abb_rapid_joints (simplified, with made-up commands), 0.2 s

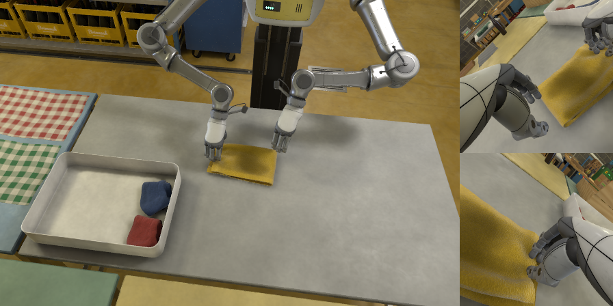R joints 49 48 -82 108 16 -70 96, 630 -177 31, 3 -1 -100, 99 -13 3, 14, tips 16 36 133, 24 65 135, 6 66 135, -12 61 132. L joints 54 40 -75 116 25 -75 76, 597 46 110, 0 0 -100, -96 27 0, 44, tips 14 -21 134, 24 -81 135, 6 -81 135, -11 -81 131. Torso joints 803. Base. Camera 1423 -20 1065, -61 -9 -79, -15 99 1
T_ROB_R: MoveAbsJ [49.3,48.1,-81.7,107.7,16.5,-70.3,96.0], v10, fine, tool0;
T_ROB_R: g_MoveTo 13.6;
T_ROB_R: Set_thumb [16.2,35.6,133.5];
T_ROB_R: Set_index [24.5,64.6,134.9];
T_ROB_R: Set_middle [6.1,66.3,134.8];
T_ROB_R: Set_ring [-11.6,61.4,131.6];
T_ROB_L: MoveAbsJ [54.2,40.3,-75.5,116.4,25.0,-74.6,76.5], v10, fine, tool0;
T_ROB_L: g_MoveTo 44.1;
T_ROB_L: Set_thumb [13.6,-20.6,134.0];
T_ROB_L: Set_index [24.3,-80.8,135.3];
T_ROB_L: Set_middle [6.3,-81.0,135.0];
T_ROB_L: Set_ring [-11.2,-81.4,131.3];
Set_torso [802.8];
Set_base [0.0,0.0,0.0];

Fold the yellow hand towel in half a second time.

T_ROB_R: MoveAbsJ [50.5,50.1,-80.5,111.4,18.8,-72.3,94.8], v150, fine, tool0;
T_ROB_R: g_MoveTo 39.1;
T_ROB_R: Set_thumb [13.6,21.4,134.0];
T_ROB_R: Set_index [25.0,79.9,135.5];
T_ROB_R: Set_middle [6.1,80.2,135.4];
T_ROB_R: Set_ring [-11.6,76.8,131.5];
T_ROB_L: MoveAbsJ [54.2,40.4,-75.5,116.5,25.0,-74.7,76.5], v10, fine, tool0;
T_ROB_L: g_MoveTo 44.5;
T_ROB_L: Set_thumb [13.3,-20.1,134.2];
T_ROB_L: Set_index [24.3,-81.5,135.2];
T_ROB_L: Set_middle [6.2,-81.3,135.2];
